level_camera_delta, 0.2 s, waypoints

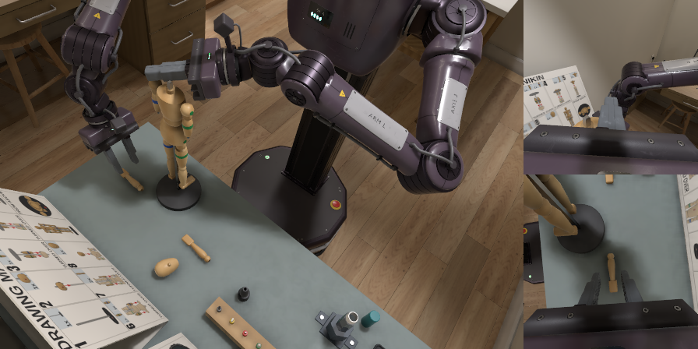R -219 756 531, 27 94 -23, -66 1 -75, 33. L -131 476 535, -97 23 -1, -1 1 100, 0. Base. Camera 827, 11 81 57, 99 -13 0

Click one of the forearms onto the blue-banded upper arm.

R503508498500500500500 L500500500500500500501 B500500500
